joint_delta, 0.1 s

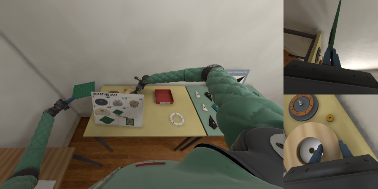R joints 72 40 -104 86 -96 31 -14, 864 -134 65, 29 47 -83, 86 -51 1, 53. L joints 20 34 -7 62 129 -60 -10, 880 490 87, 65 -76 0, 0 0 100, 5. Torso joints 858. Base. Head -14 48. Camera 143 -17 814, 64 -17 -75, -25 -97 0

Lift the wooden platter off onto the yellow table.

R487494502487506493488490 L500497504497504496494495
